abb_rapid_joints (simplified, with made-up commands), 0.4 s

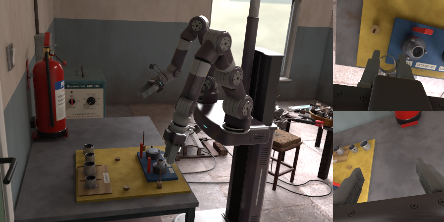R joints 32 -8 30 141 -56 -47 -152, 402 -241 233, 83 20 -52, 13 -98 -17, 94. L joints 23 30 -10 138 33 15 -52, 383 291 127, 21 -7 -98, 3 -100 8, 32. Torso joints 623. Base. Camera 740 1513 760, -25 -91 -33, -97 25 5
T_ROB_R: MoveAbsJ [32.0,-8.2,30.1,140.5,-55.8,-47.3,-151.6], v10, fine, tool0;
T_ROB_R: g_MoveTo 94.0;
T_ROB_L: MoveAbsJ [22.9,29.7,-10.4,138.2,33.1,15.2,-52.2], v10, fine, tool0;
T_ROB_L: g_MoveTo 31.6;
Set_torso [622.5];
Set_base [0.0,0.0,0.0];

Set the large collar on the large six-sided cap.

T_ROB_R: MoveAbsJ [32.0,-8.2,30.1,140.5,-55.9,-47.3,-151.5], v10, fine, tool0;
T_ROB_L: MoveAbsJ [2.7,26.3,-10.1,141.1,-1.5,11.1,4.6], v300, fine, tool0;
T_ROB_L: g_MoveTo 21.7;
Set_base [-0.1,-0.2,0.0];
